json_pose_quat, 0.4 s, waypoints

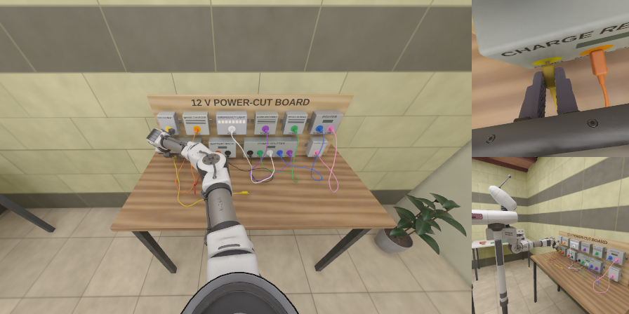R 921 386 874, 51 4 -86, 6 -100 -1, 13. Base. Camera 254 5 1443, 76 4 -65, 6 -100 0
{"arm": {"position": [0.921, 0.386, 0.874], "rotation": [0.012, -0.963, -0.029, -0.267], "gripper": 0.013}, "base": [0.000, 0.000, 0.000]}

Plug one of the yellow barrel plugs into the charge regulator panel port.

{"arm": {"position": [0.932, 0.386, 0.874], "rotation": [0.014, -0.961, -0.028, -0.275], "gripper": 0.000}, "base": [0.001, 0.000, 0.000]}
